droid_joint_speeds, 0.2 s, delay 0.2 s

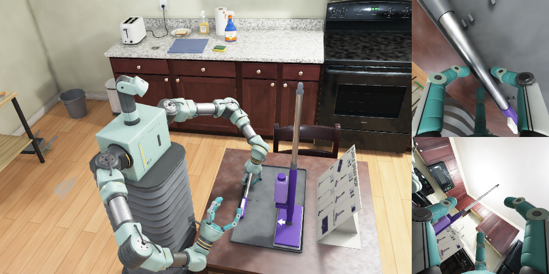R joints 75 41 -123 93 -89 -96 -86, 491 -94 1124, 21 76 62, 69 -56 45, 96, tips 0 -56 146, 48 28 146, -48 28 147. L joints 59 58 -88 89 -122 91 16, 393 377 798, -26 -7 -96, 94 20 -27, 45, tips 0 30 147, 26 -15 146, -27 -15 146. Torso joints 439. Base. Camera 941 -944 2166, -41 69 -59, 89 46 -8

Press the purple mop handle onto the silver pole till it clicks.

[0.00, 0.00, 0.00, 0.00, 0.00, 0.00, 0.00, 0.32, 0.000, 0.000, 0.000, 0.000, 0.000, 0.000, 0.000, 0.000, 0.000, 0.00, 0.00, 0.00, 0.00, 0.00, 0.00, 0.00, 0.68, 0.000, 0.000, 0.000, 0.000, 0.000, 0.000, 0.000, 0.000, 0.000, 0.000, 0.000, 0.000, 0.00]
